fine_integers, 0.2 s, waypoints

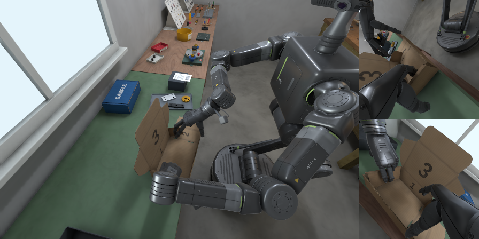R 466 192 905, 8 12 -99, 98 18 10, 96, tips 15 -12 123, 24 106 124, 6 106 125, -10 41 66, -21 40 59. L 531 391 844, 29 4 -96, 28 95 12, 75, tips 15 -2 125, 24 -93 126, 6 -92 125, -10 -39 66, -21 -39 60. Base. Camera 457 626 1489, 8 -66 -74, -99 -12 0
46580,19155,90518,-19971,-23996,-2261,9600,1537,-1244,12294,2374,10566,12434,608,10646,12502,-976,4064,6556,-2150,3954,5926,53086,39092,84435,4369,28222,1207,7504,1529,-229,12459,2386,-9259,12562,623,-9206,12517,-950,-3946,6553,-2113,-3882,5984,0,0,0

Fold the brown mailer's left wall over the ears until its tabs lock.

45826,18211,90493,-21666,-22407,-3113,9600,1554,-1258,12317,2366,10526,12440,603,10666,12499,-976,4049,6481,-2117,3945,5869,53034,39126,82901,4454,28526,1473,7473,1494,-163,12446,2386,-9218,12573,627,-9187,12516,-1007,-4063,7228,-2083,-3882,5983,-1,-4,0
